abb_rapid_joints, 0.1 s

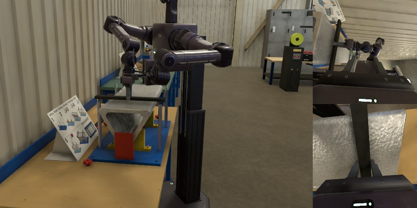R joints 106 -6 -108 100 -67 12 46, 346 99 313, 0 0 -100, 50 87 0, 34. L joints -47 79 46 98 -78 83 101, 359 330 506, 4 -100 2, 0 2 100, 52. Torso joints 859. Base. Camera 827 1632 715, -37 -89 -27, -92 38 2
T_ROB_R: MoveAbsJ [105.9,-6.1,-108.5,99.8,-67.4,11.7,45.6], vmax, fine, tool0;
T_ROB_R: g_MoveTo 33.8;
T_ROB_L: MoveAbsJ [-46.8,78.5,46.1,97.8,-77.9,82.6,101.5], vmax, fine, tool0;
T_ROB_L: g_MoveTo 51.8;
Set_torso [859.2];
Set_base [0.0,0.0,0.0];

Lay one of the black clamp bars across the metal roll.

T_ROB_R: MoveAbsJ [105.5,-6.3,-108.9,99.6,-67.2,11.3,45.4], vmax, fine, tool0;
T_ROB_R: g_MoveTo 0.0;
Set_base [-0.1,0.1,0.0];
